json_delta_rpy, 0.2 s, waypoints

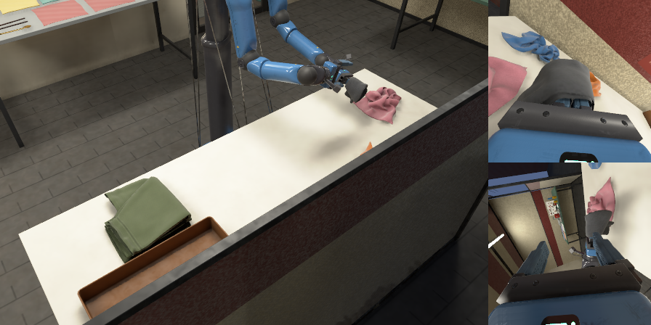R 542 -195 322, 53 79 -31, -17 -26 -95, 85. L 603 -58 176, 86 -45 -22, -34 -85 40, 8. Base. Camera 699 -1733 1246, -26 67 -69, 93 36 0

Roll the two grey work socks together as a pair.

{"right": {"position": {"x": 0.0, "y": -0.5, "z": -0.5}, "rotation": {"roll": 0.7, "pitch": 0.2, "yaw": -0.3}}, "left": {"position": {"x": 0.3, "y": 0.2, "z": 0.0}, "rotation": {"roll": -0.1, "pitch": 0.3, "yaw": 0.1}, "grip": 0.00}, "base": {"forward": 0.0, "left": -0.1, "turn_left": 0.0}}
